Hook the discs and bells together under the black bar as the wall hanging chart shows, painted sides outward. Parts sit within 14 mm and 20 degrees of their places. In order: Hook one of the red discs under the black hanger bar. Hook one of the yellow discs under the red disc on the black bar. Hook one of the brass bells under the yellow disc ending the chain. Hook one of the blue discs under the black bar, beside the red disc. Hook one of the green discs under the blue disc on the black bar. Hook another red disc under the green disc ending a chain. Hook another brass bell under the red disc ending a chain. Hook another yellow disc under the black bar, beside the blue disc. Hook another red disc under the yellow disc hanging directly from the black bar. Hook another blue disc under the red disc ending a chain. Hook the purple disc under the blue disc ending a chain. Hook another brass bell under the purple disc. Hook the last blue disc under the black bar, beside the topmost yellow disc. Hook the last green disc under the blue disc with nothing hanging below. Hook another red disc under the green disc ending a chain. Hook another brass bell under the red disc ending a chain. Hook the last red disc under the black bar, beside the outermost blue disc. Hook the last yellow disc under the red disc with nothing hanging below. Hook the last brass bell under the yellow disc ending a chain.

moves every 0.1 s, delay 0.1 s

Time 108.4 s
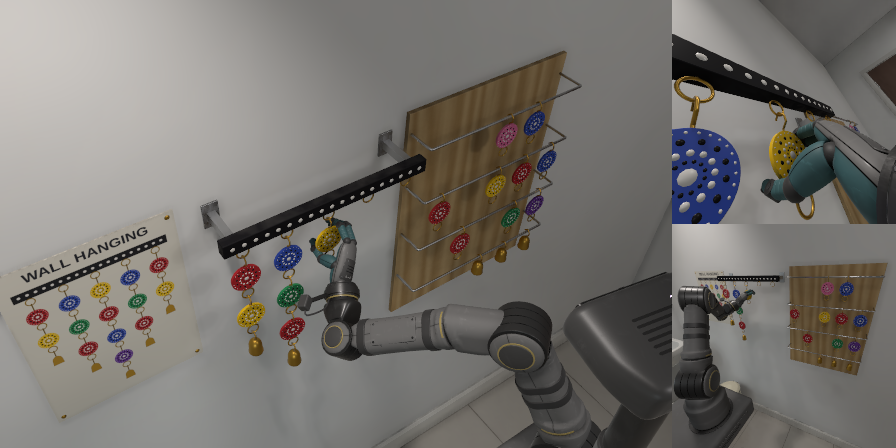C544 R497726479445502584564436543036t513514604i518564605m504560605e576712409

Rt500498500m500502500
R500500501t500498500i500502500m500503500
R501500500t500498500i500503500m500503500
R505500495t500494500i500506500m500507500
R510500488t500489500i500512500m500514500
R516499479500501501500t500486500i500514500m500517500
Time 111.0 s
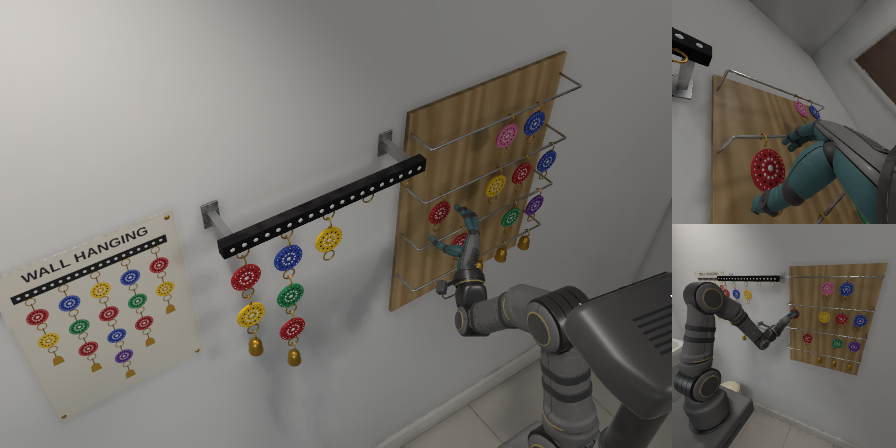C544 R563749510444500583564436543072t512497604i518582605m503581605e592709415

hold
hold
hold
R498500505
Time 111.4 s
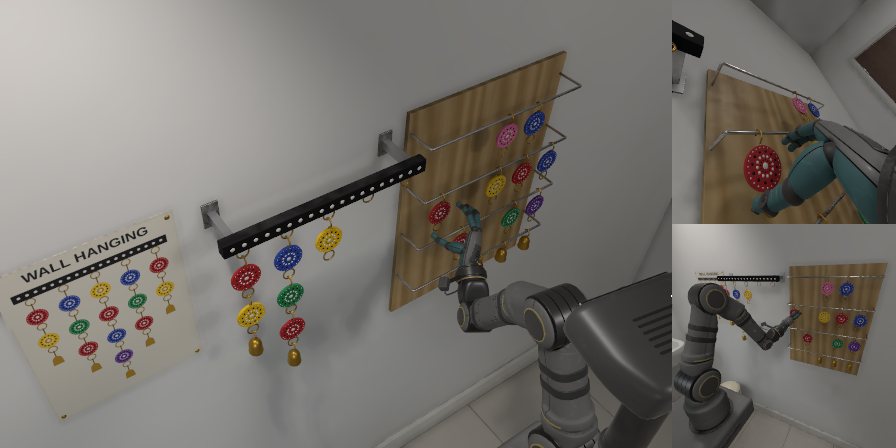C544 R564750513444500583564436543072t512497604i518582605m503581605e591709417

R494500510
R490499516
R487499520
R486499522
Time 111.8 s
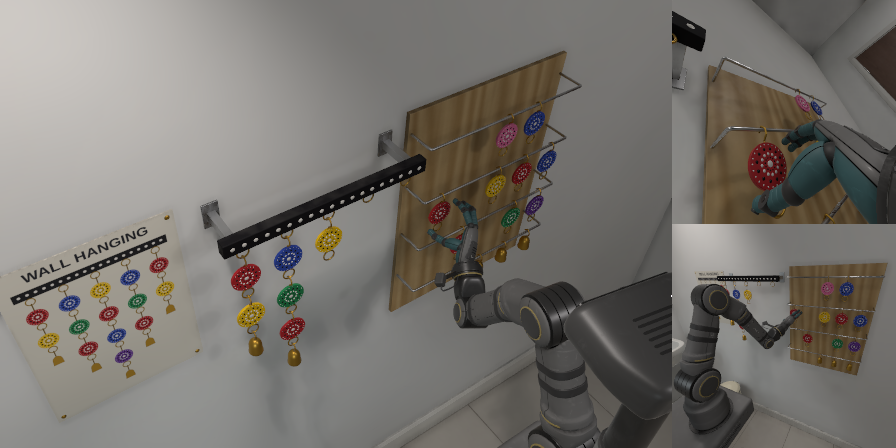C544 R561750517444500583564436543072t512497604i518582605m503581605e590711419

R487499520
R490500516
R493499511
R496500507
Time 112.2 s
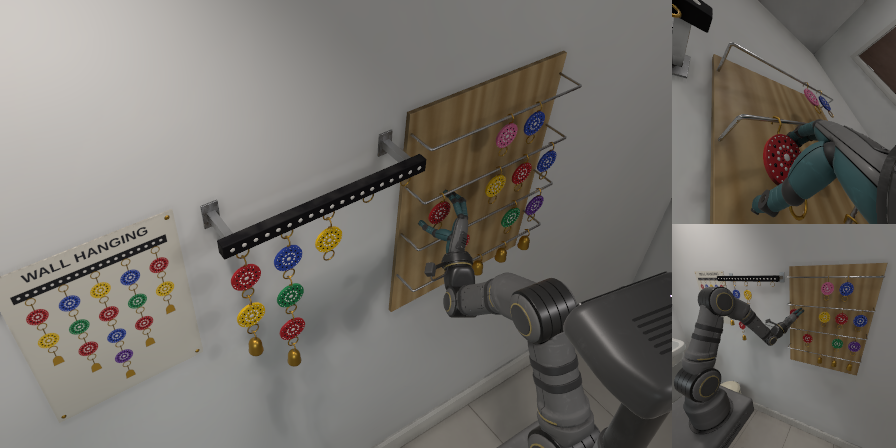C544 R557749522444500583564436543072t512497604i518582605m503581605e588713422

hold
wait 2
Rt500505500i500496500m500497500
Rt500510500i500490500m500491500
R500499501t500514500i500487500m500487500
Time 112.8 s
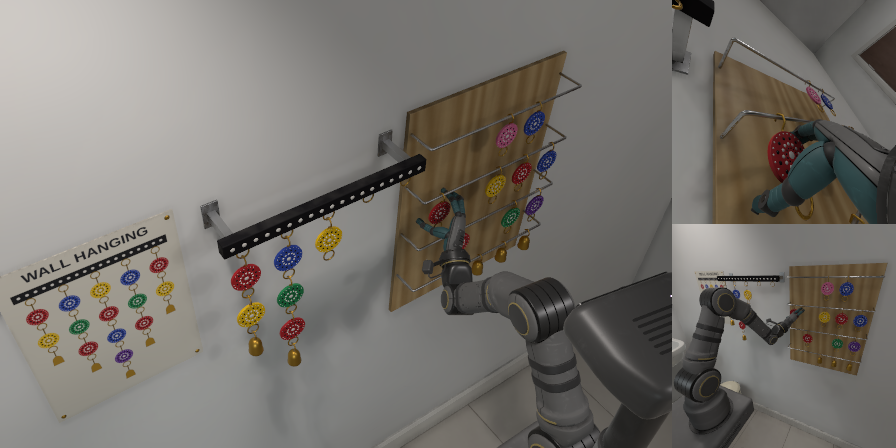C544 R557749524444500583564436543071t512498604i518581605m503581605e587713423

Rt500513500i500487500m500488500
Rt500513500i500487500m500488500
Rt500511500i500488500m500488500
Rt500498500i499500500m500488500
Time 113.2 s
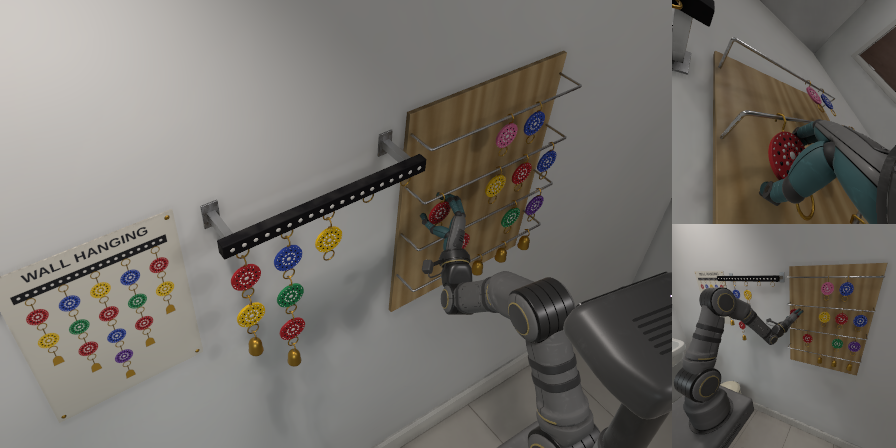C544 R557749524444500583564436543041t512512604i518566605m503566605e587713423

Rt501500500i499499500m500501500
Rt501503500i499498500
R501496500
R502493499t500506500i500496500m500501500
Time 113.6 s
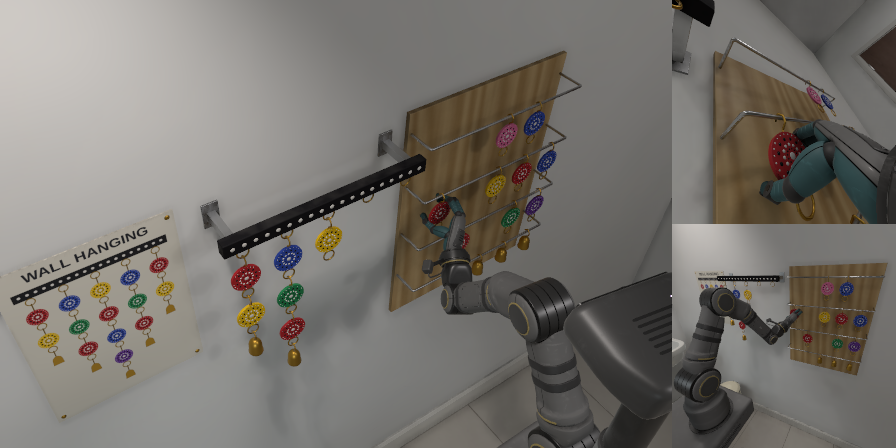C544 R557749524444500583564436543039t513512604i518565605m503562605e587713423

R504491494
R508492488
R513495481
R518497474
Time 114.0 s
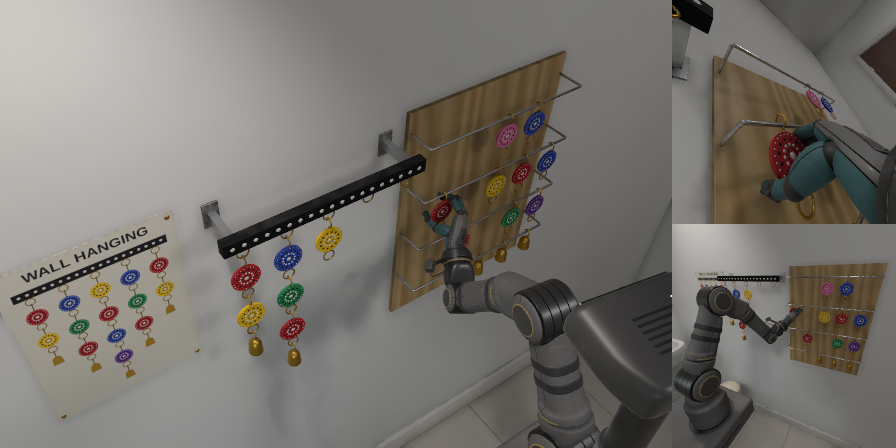C544 R558747522444500583564436543038t512513605i518564605m503562605e588712421

R520499466
R516500459
R498501456
R476503456
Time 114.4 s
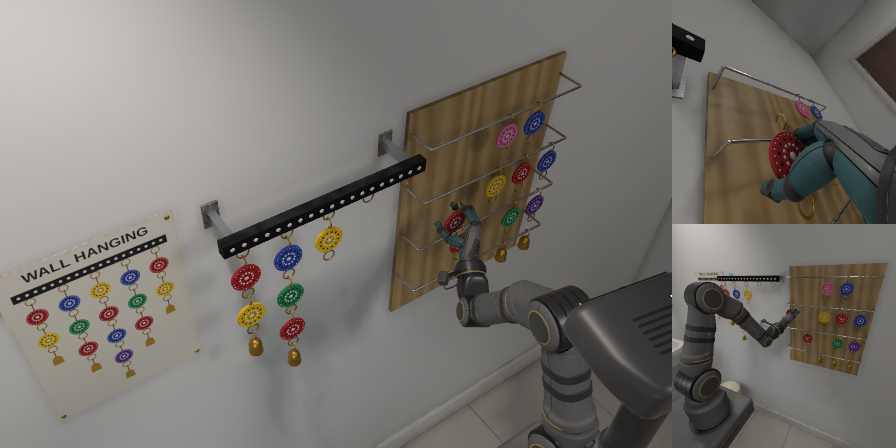C544 R564746512444500583564436543038t512513605i518564605m503562605e593708413

R457503459
R447504461
R443504463
R443504463
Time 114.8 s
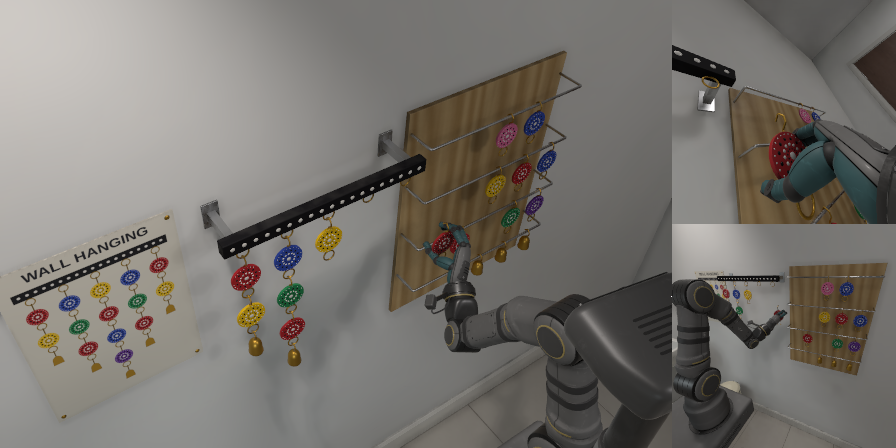C544 R553747497444500583564436543038t512513605i518564605m503562605e593706408

R443504463
R443504463
R442503464
R443503465
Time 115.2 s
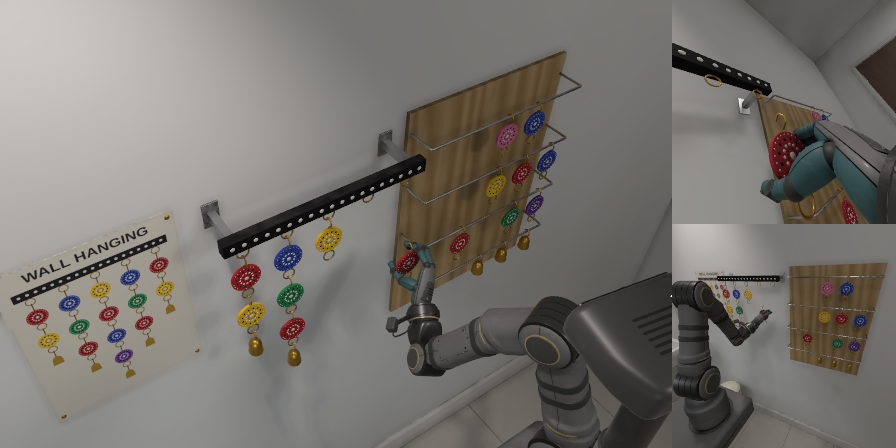C544 R534749484444500583564436542038t512513605i518564605m503562605e586708407

R445503469
R449502475e471512501
R456502482
R464501487
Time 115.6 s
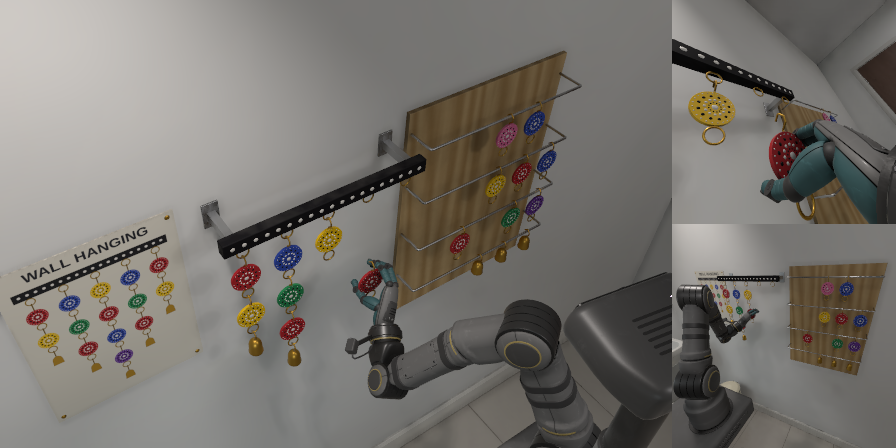C544 R516750473444500583564436543038t512513605i518564605m503562605e577711409

R474500491
R482499495
R490499498
hold
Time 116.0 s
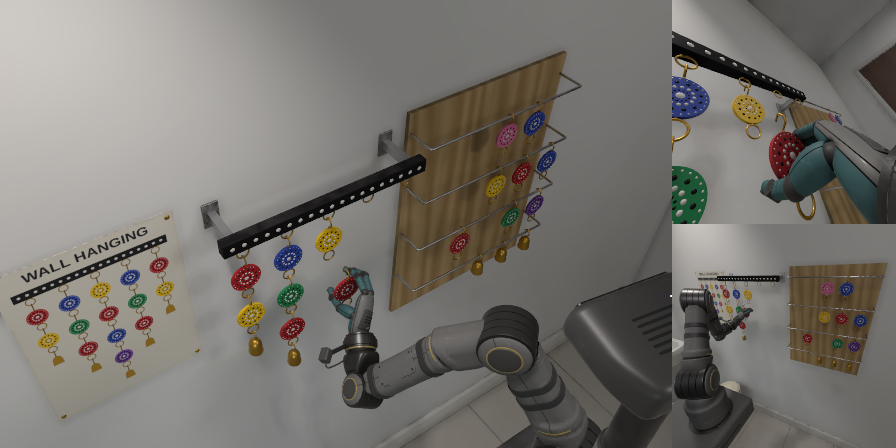C544 R505750469444500583564436542038t512513605i518564605m503562605e570715409

hold
hold
hold
R498499506
R494499512499500501500
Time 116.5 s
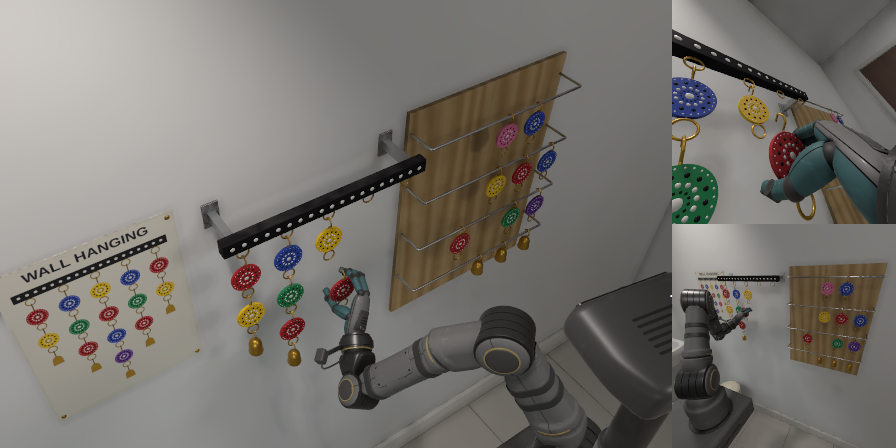C544 R504750469444500583564436543038t512513605i518564605m503562605e570715409

R490498518498500501500
R487498521
R488499521
R489500519
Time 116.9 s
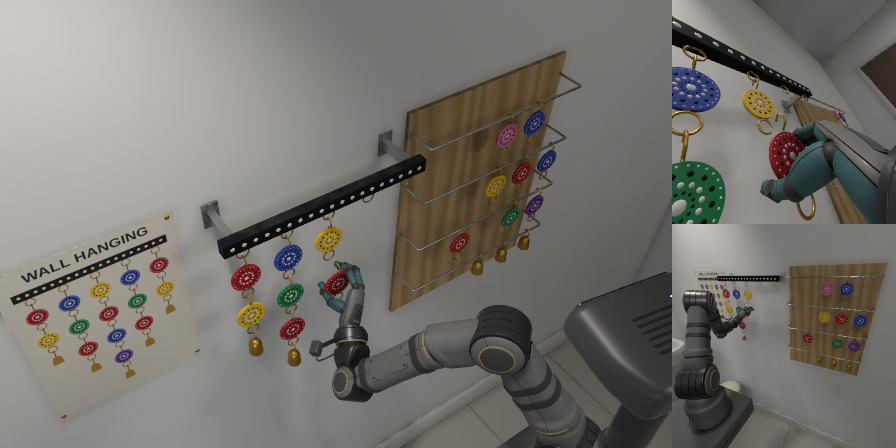C544 R500749474444501583564437544038t512513605i518564605m503562605e568717411

R492503515
R495505510
R498507506
R500507503
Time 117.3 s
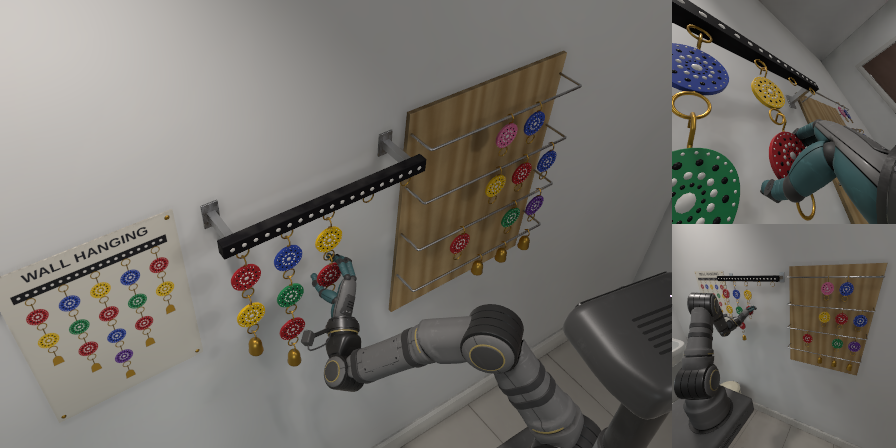C544 R497750479444501583564437544038t512513605i518564605m503562605e566719413

R501505501
hold
hold
hold
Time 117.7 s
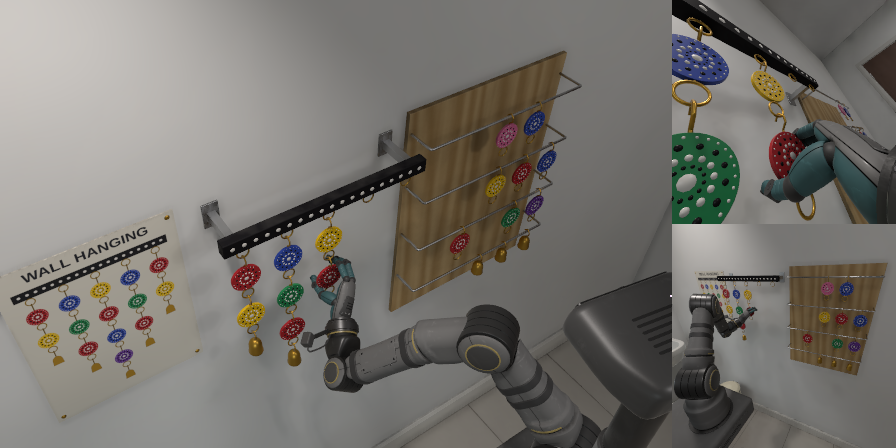C544 R497752479444501583564437544038t512513605i518564605m503562605e565720413

R500501501t500503500
Rt500501500i500499500
Rt500499500i500501500m500501500
Rt500499500i500502500m500502500
R501500500t500498500i500502500m500503500
R502500499t500498500i500502500m500503500
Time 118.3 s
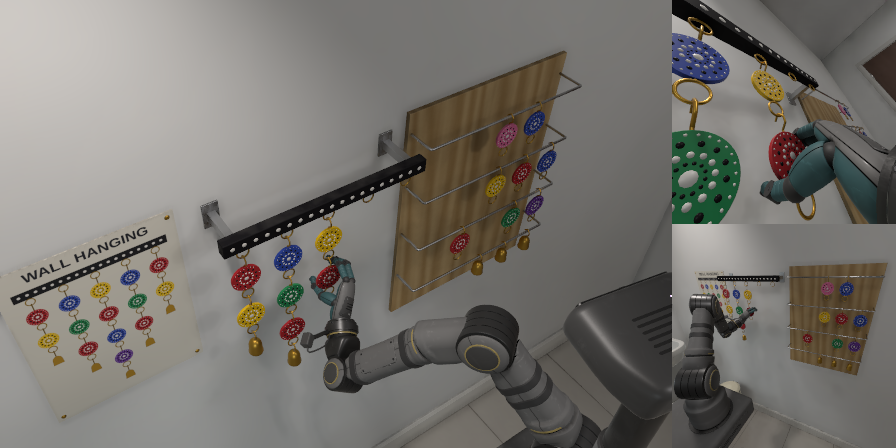C544 R497752479444501583564437544040t512512605i518566605m503563605e565720413

R506500494t500494500i500505500m500507500
R510499487t501488500i500512500m500512500
R517499477t501486500i500515500m500515500
R525499472t501491500i500510500
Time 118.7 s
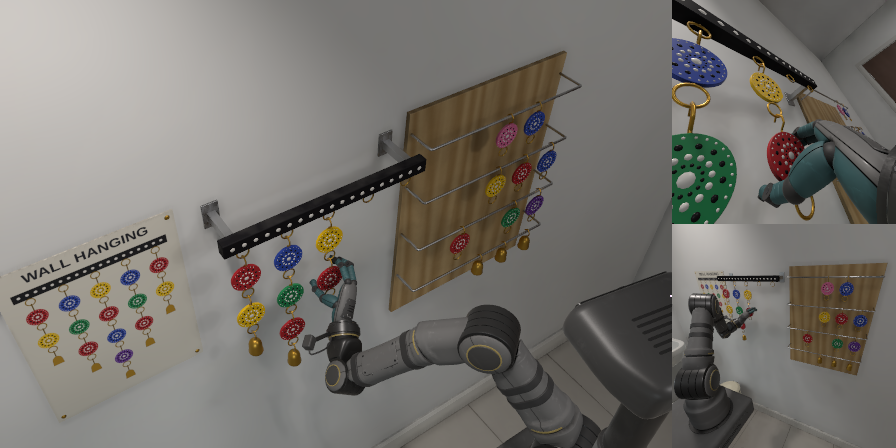C544 R499753476444501583564437544058t512503605i518575606m503573605e567718412

R536498479499500501500
R546498493
R554498513i500499500m500501500
R559499528
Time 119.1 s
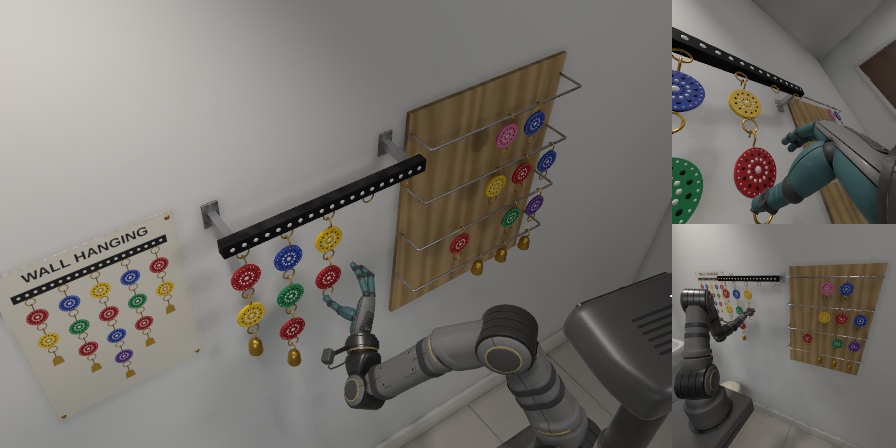C544 R509752470444501583564438545072t513497605i518582606m503581605e572714409

R560499536
R561499539
R561499539
R561499540
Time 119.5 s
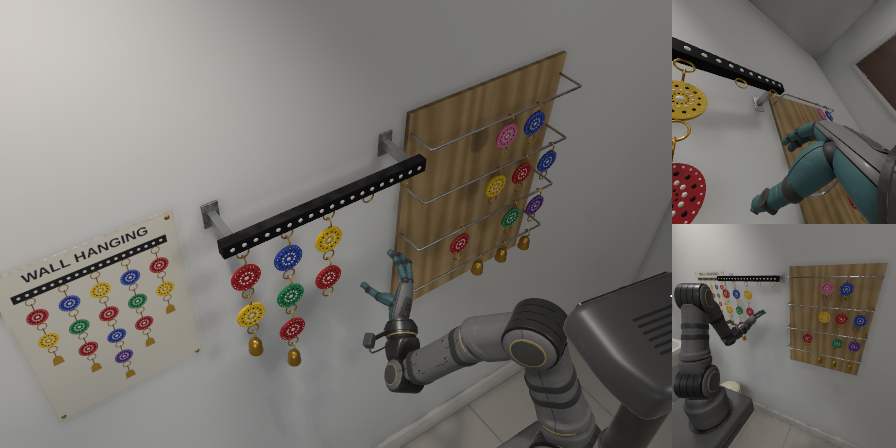C544 R530752482444501583564438545072t513497605i518581606m503581605e584708408

R561499540
R560499540
R560499539
R560499539501500499500
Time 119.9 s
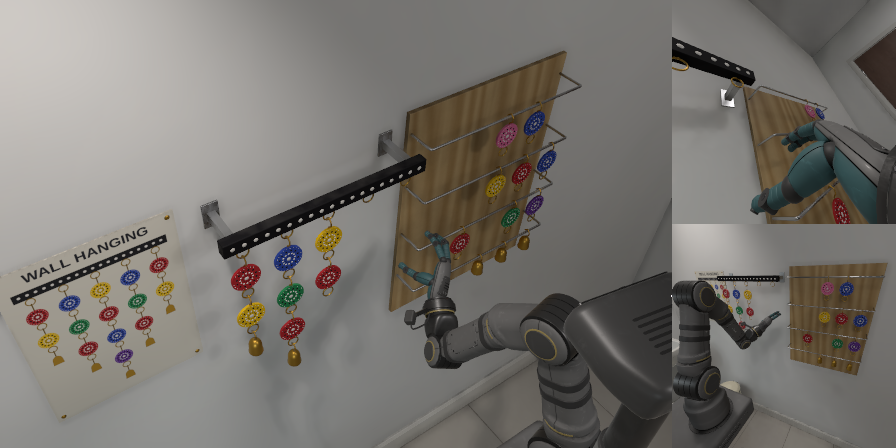C544 R548751494444501583564438544072t513497605i518581606m503581605e589707409

R561499539
R560499539
R560499539500501500500
R560499539
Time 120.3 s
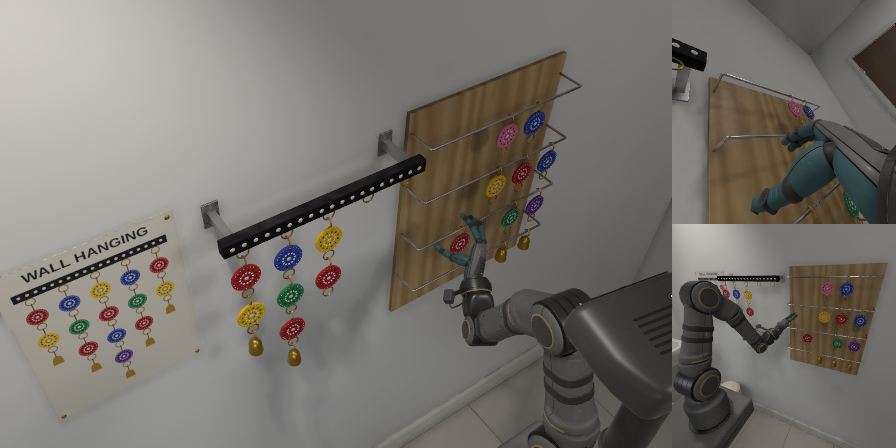C544 R570751509443500582564437544072t513497605i518581606m503581605e594708415

R560499539
R560499539
R560499539
R560499539
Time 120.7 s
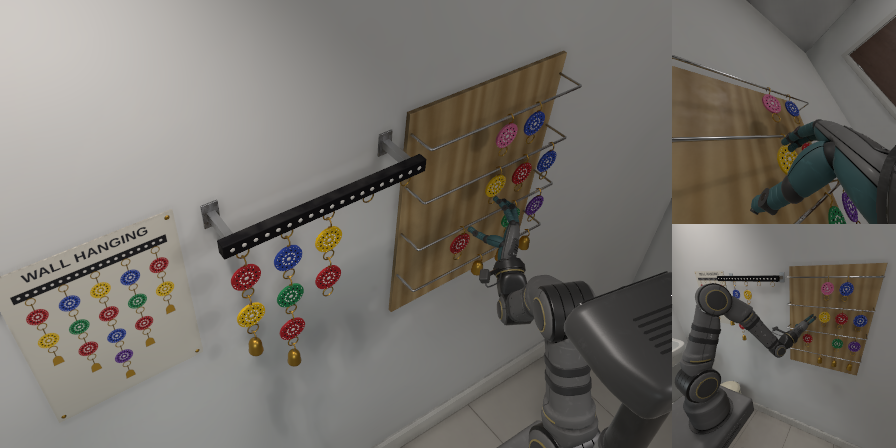C544 R587751520444500583564437544072t513497605i518581606m503581605e595710421

R560499539501501499500
R560499539
R559499539
R558499540
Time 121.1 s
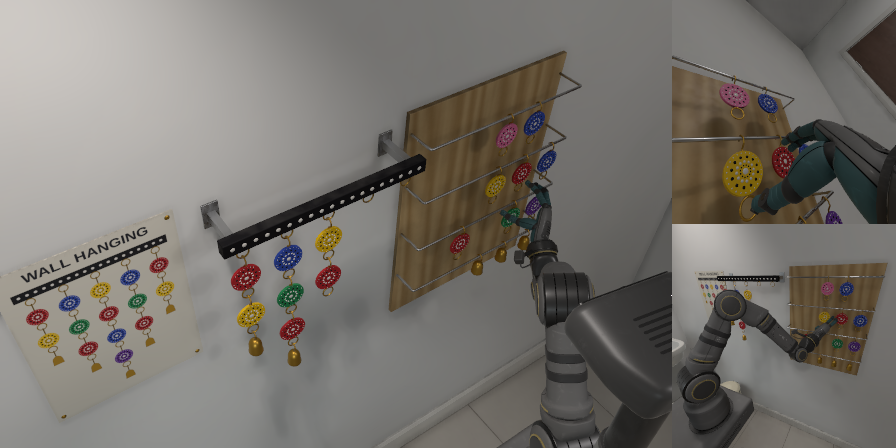C544 R607750534444500583563436543072t513497605i518581606m503581605e599716431

R551498541
R543499542
R532499539
R523499535
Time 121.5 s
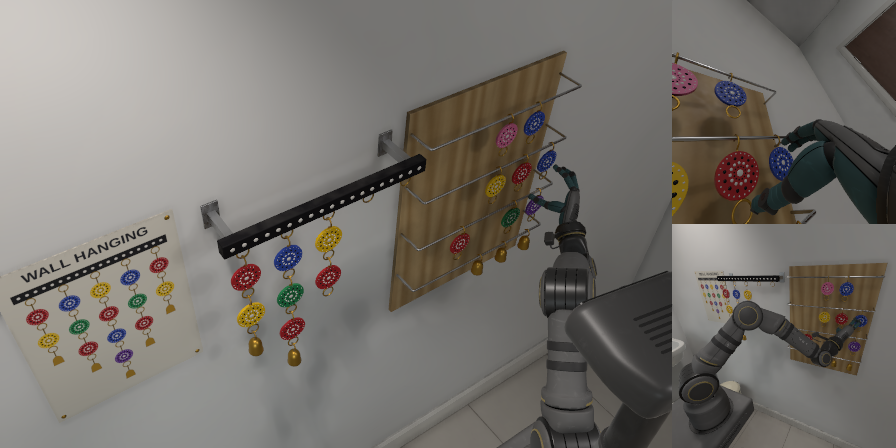C544 R625750547444500583563436543072t513497605i518581606m503581605e605725442

R515499527
R509499519
R504499511
hold
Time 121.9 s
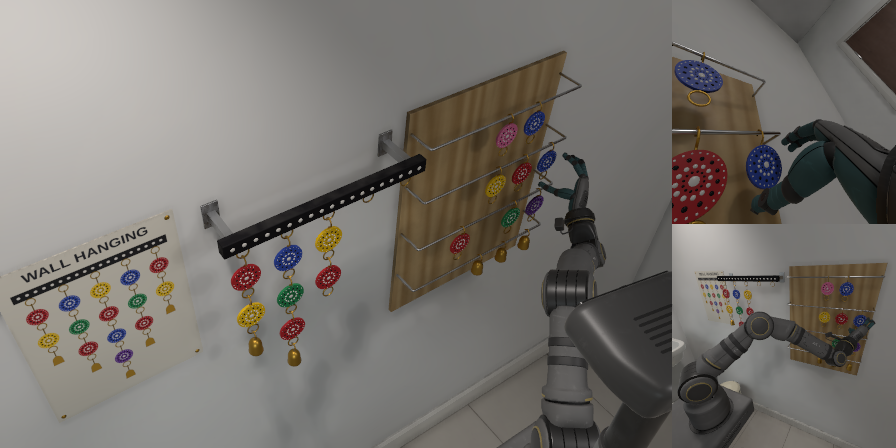C544 R632750558444500583563436543072t513497605i518581606m503581605e609734448

hold
hold
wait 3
R498499500
hold
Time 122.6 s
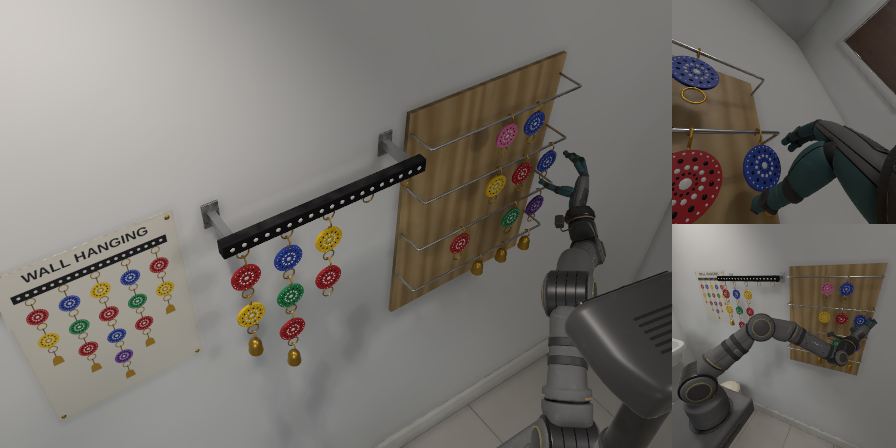C544 R632750559445500583564436543072t513497605i518581606m503581605e609734448

hold
hold
hold
R497500504
R494500509
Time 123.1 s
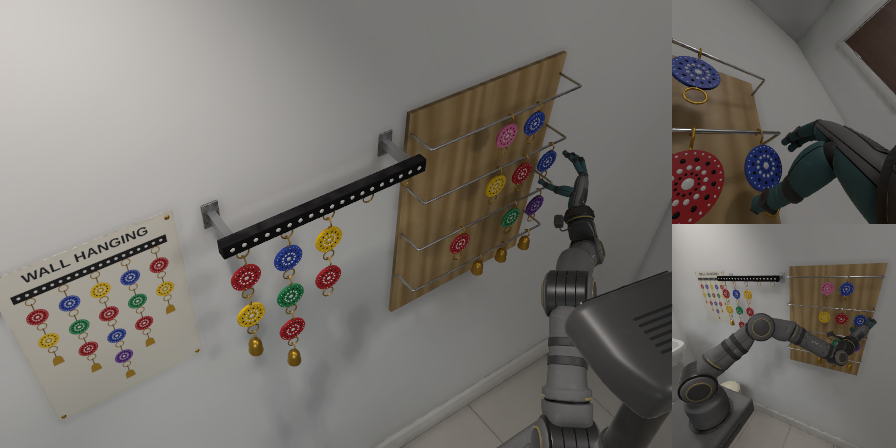C544 R632750559445500583564436543072t513497605i518581606m503581605e609734448

R489499516
R487499520
R486499521
R487499519
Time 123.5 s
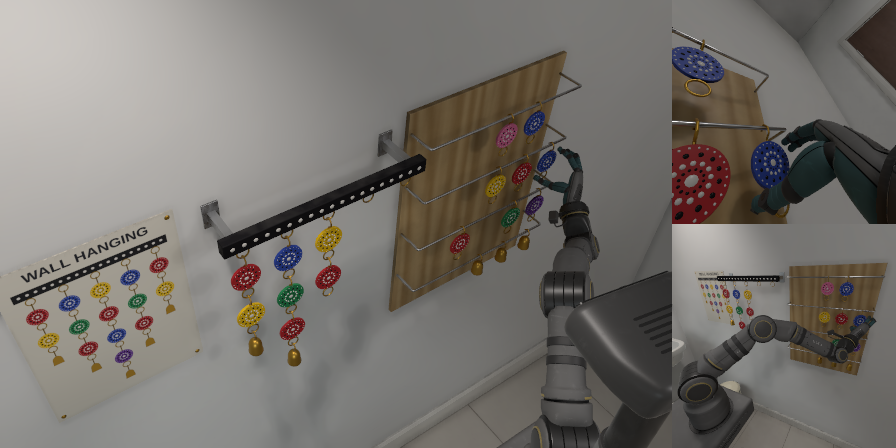C544 R628750564444500583564436543072t513497605i518581606m503581605e609738451

R490499515
R493499511
R496499507
R498500503
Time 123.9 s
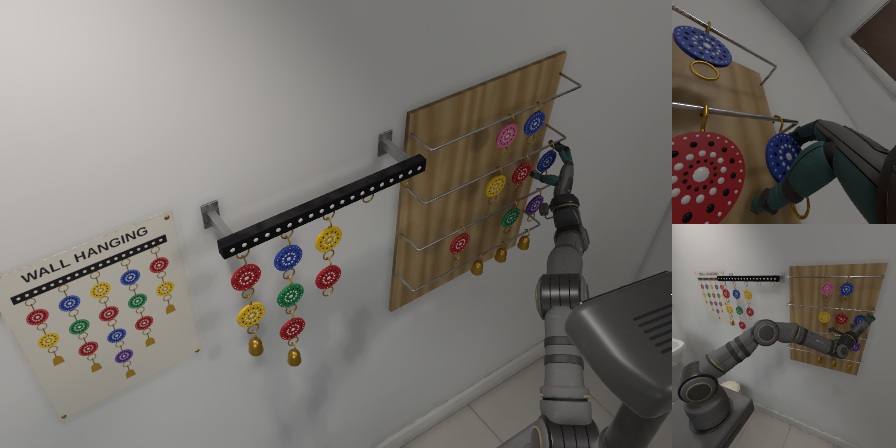C544 R625749569445500583564436543072t513497605i518581606m503581605e609741452

hold
hold
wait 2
Rt500505500i500496500m500494500
R500499501t500511500i500490500m500489500
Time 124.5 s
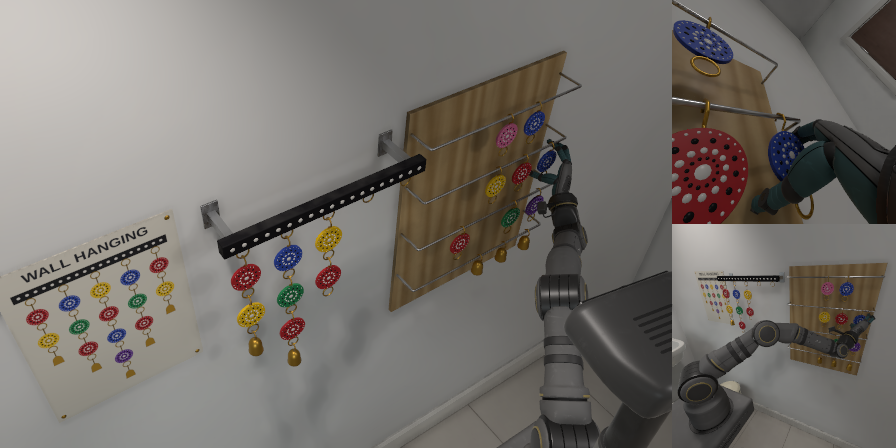C544 R625750569445500583564436543072t513497605i518581606m503581605e609741452

Rt500511500i500490500m500488500
R500499501t500510500i500490500m500488500
R500495500t500510500i500490500m500488500
R501492498t500510500i500489500m500488500
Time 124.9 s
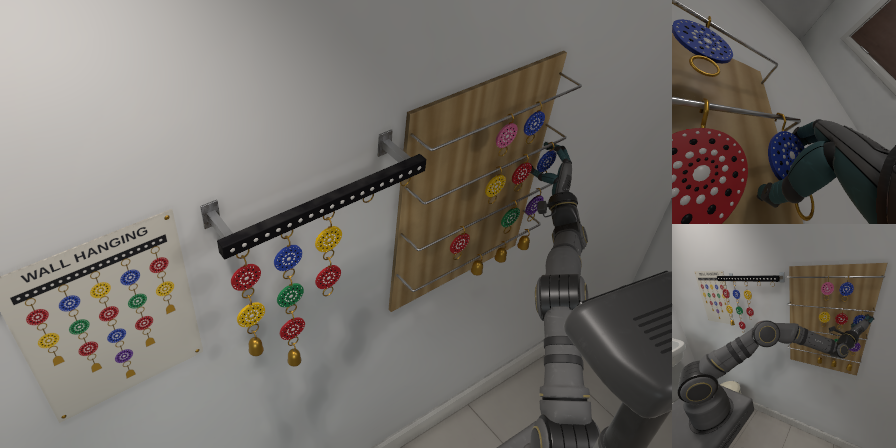C544 R625749570445500583564436543044t513510605i518568606m503565605e609741452

R504490493t500498500i500494500m500488500
R508492487t500501500i500499500m500502500e497488494
R513495479
R517498472t500505499
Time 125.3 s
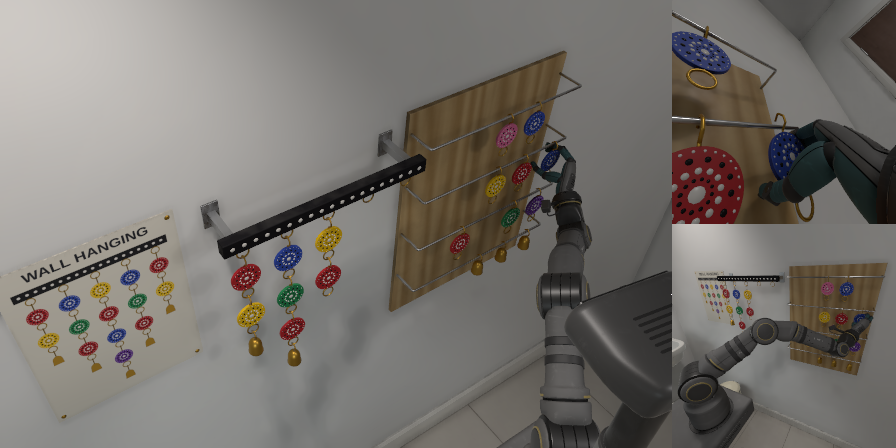C544 R627747567445500583564436543040t513510605i518565606m503559605e609739451

R518500463
R514502457t501503500
R494505455
R471508456
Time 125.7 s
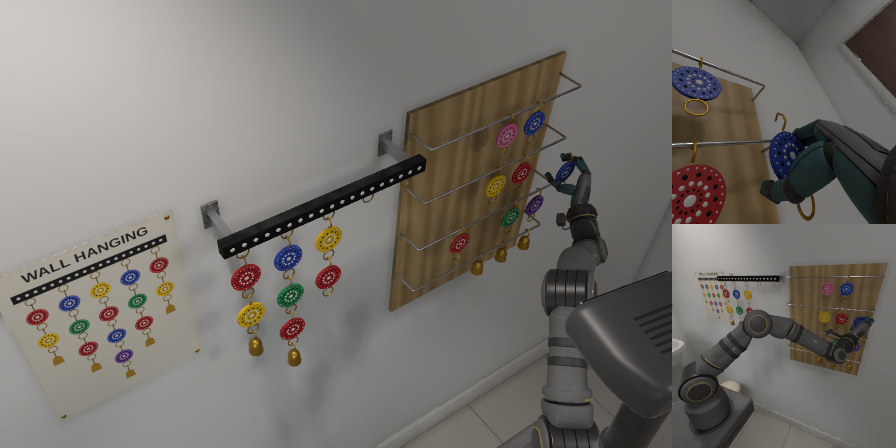C544 R632747555445500584564436542040t513512604i518566606m503563605e608731446

R453511459
R444513461
R441514462
R441514463
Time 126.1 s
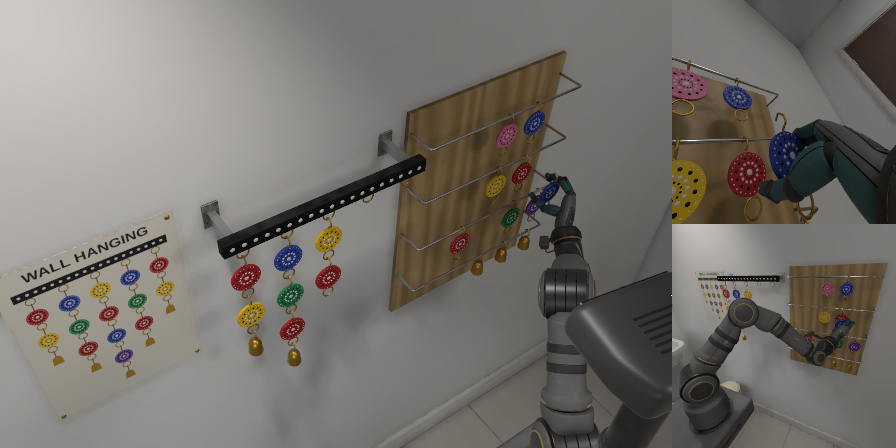C544 R616751539445500584564436542040t513512605i518566606m503563605e601720436

R441513463
R441513463
R441513463
R441514463
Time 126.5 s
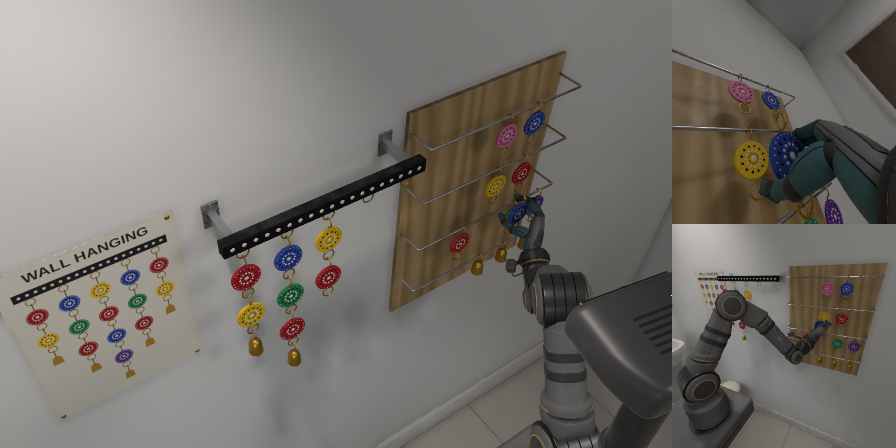C544 R599755528445500584564436542040t513512605i518566606m503563605e597715430

R441514463
R441513463
R441513462
R441513463
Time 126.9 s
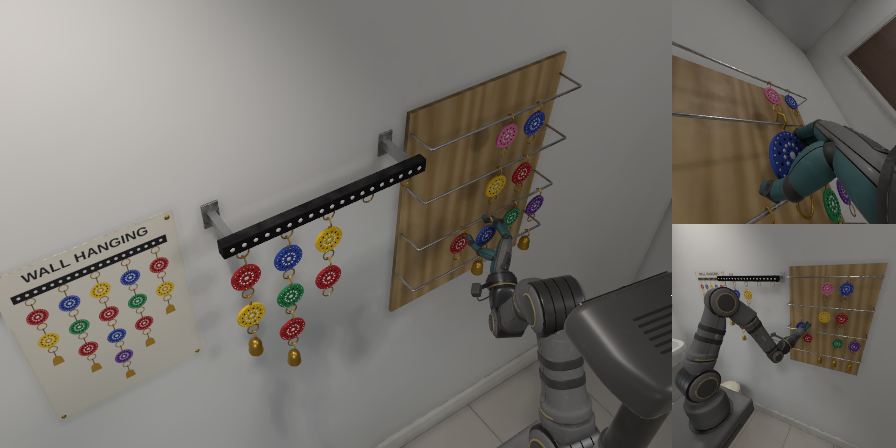C544 R577760513445500583564436542040t513512605i518566606m503563605e592713424

R442514463e477502492
R442514463
R442514463
R442513463
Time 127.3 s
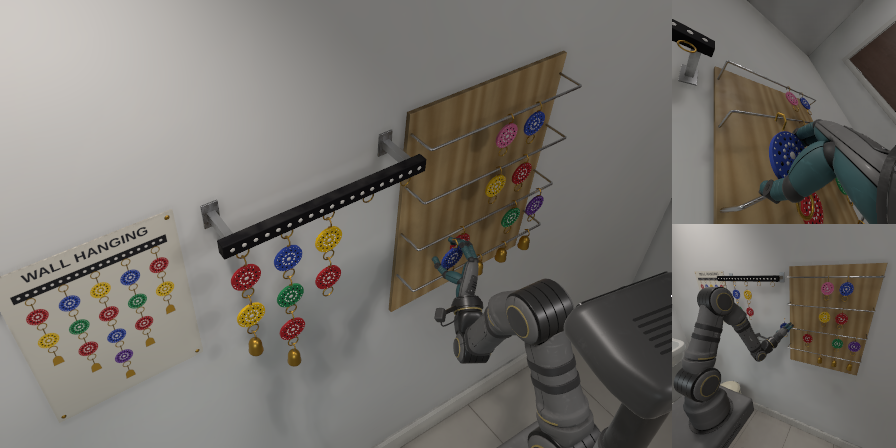C544 R560764502445500583564436542040t513512605i518566606m503563605e586713422

R443513463
R443513463
R443513463
R443513463
